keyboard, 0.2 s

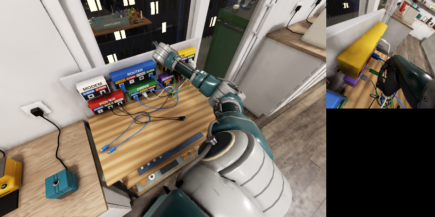R 56 497 644, -12 98 18, 86 1 50, 0, tips 17 37 107, 19 52 108, 7 45 62, -10 43 56, -22 42 50. Base. Head -46 52. Camera 672, 0 79 62, 100 0 0

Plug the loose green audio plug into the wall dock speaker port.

> a2 w2
